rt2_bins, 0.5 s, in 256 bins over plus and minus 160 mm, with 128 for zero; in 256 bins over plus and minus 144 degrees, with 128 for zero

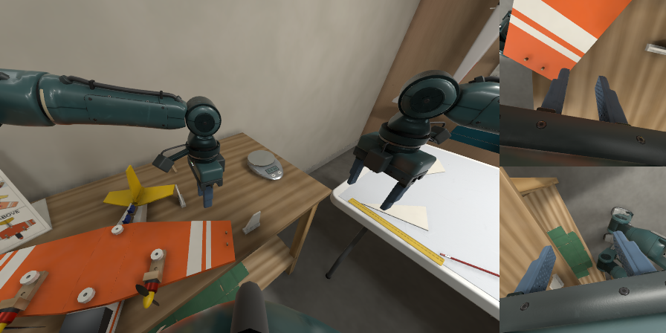R 388 -270 212, 0 -1 -100, -91 -41 1, 74. L 413 115 165, -7 12 -99, 87 50 0, 34. Base. Head 0 38. Camera 116 0 495, 79 0 -62, 0 -100 0

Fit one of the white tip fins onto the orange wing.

0 128 128 128 128 128 128 82 138 49 91 132 131 132 175 128 128 128 128 128
